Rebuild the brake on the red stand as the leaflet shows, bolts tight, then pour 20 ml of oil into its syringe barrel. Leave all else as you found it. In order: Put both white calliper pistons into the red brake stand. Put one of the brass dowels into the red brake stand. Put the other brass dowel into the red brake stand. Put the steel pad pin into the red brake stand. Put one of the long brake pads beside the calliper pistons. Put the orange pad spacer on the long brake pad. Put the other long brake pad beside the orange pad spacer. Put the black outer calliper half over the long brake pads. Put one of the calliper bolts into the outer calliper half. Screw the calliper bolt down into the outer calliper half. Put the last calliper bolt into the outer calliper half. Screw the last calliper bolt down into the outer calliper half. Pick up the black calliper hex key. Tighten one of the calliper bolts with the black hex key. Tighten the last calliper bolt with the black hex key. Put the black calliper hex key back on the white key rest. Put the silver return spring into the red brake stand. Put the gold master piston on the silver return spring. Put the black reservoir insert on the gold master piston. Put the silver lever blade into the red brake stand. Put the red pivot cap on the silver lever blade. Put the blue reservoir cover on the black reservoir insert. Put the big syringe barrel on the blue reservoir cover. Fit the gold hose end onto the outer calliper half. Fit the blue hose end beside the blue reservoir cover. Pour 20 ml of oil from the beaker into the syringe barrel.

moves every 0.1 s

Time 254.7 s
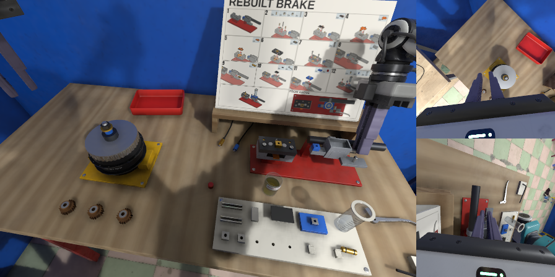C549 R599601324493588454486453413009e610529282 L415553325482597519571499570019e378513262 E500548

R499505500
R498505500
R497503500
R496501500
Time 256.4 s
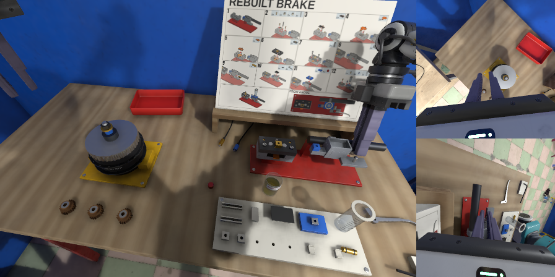C549 R598602325493588454487453413009e610529282 L415553325482597519571499570019e378513262 E500548

hold
hold
R500501499
R500503499
R500503499500501500500
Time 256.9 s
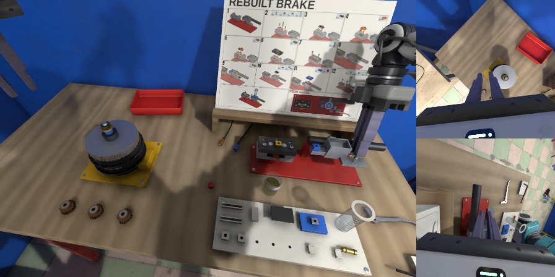C548 R598603324493588453487453413009e610530282 L415553325482597519571499570019e378513262 E500548

hold
hold
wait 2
R499500500500499501500
R498500501
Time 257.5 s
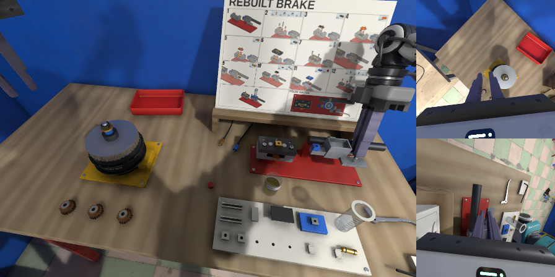C549 R598603324492588453487453413009e610530282 L415553325482597519571499570019e378513262 E500548

R497500501500500500500
R496500500
R496499500
R494499501
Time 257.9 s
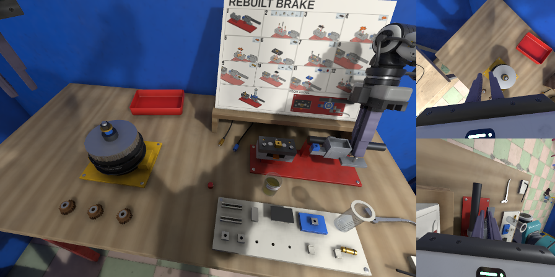C549 R597603324493588454486453413009e609530282 L415553325482596519571499570019e377513262 E500548

R492499501
R499500500500500500500
hold
R503500499
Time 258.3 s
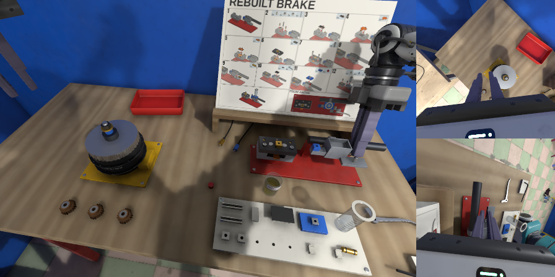C548 R597603325493588453486453413009e609530283 L415553325482597519571499570019e378513262 E500548

R501500500500500501500
hold
hold
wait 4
R499500500
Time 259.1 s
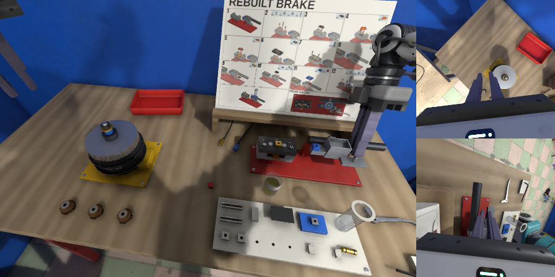C549 R597603325493588453487453413009e609530282 L415553325482597519571499570019e378513262 E500548

R498500501
R498500501
R498500500
R497500500
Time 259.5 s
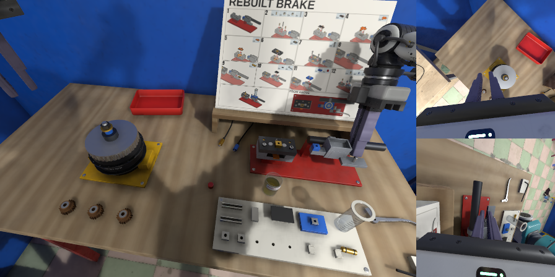C549 R596603325493588453487453413009e609530283 L415553325482597519571499570019e378513262 E500548

R497500501
R497500501
R497500500
R496500500
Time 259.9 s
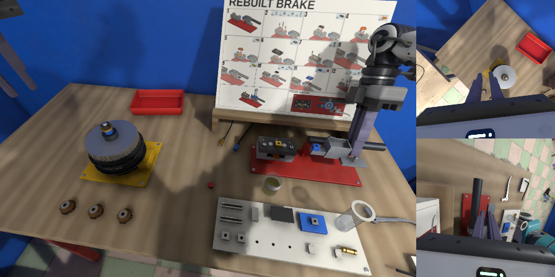C549 R595603325493588453487453413009e609530283 L415553325482597519571499570019e378513262 E500548

R496500501
R496500501
R497500501
R497500501
